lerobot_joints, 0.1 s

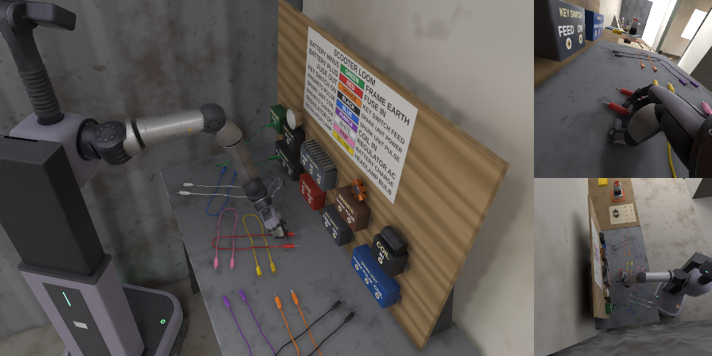R joints 112 58 -23 84 84 45 26, 171 -646 1, 8 -59 -81, -97 -23 7, 13, tips 14 22 91, 15 58 92, 5 37 63, -8 34 55. Torso joints 799. Base. Camera -785 -793 1062, 74 17 -65, 22 -98 0
{"j1.pos": 111.8, "j2.pos": 57.7, "j3.pos": -22.9, "j4.pos": 84.3, "j5.pos": 84.4, "j6.pos": 45.3, "j7.pos": 26.3, "grip.pos": 16, "thumb_x.pos": 14.2, "thumb_y.pos": 21.9, "thumb_z.pos": 90.8, "index_x.pos": 14.6, "index_y.pos": 57.8, "index_z.pos": 91.6, "middle_x.pos": 5.3, "middle_y.pos": 36.6, "middle_z.pos": 62.5, "ring_x.pos": -8.4, "ring_y.pos": 33.6, "ring_z.pos": 55.5, "t1.pos": 798.8, "forward.pos": 0.0, "left.pos": 0.0, "turn_left.pos": 0.0}

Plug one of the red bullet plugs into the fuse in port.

{"j1.pos": 111.4, "j2.pos": 57.8, "j3.pos": -22.4, "j4.pos": 84.0, "j5.pos": 84.4, "j6.pos": 45.3, "j7.pos": 26.3, "grip.pos": 14, "thumb_x.pos": 14.2, "thumb_y.pos": 22.9, "thumb_z.pos": 90.8, "index_x.pos": 13.6, "index_y.pos": 55.9, "index_z.pos": 92.2, "middle_x.pos": 5.3, "middle_y.pos": 36.1, "middle_z.pos": 62.5, "ring_x.pos": -8.4, "ring_y.pos": 33.7, "ring_z.pos": 55.7, "t1.pos": 798.6, "forward.pos": 0.1, "left.pos": -0.1, "turn_left.pos": 0.0}
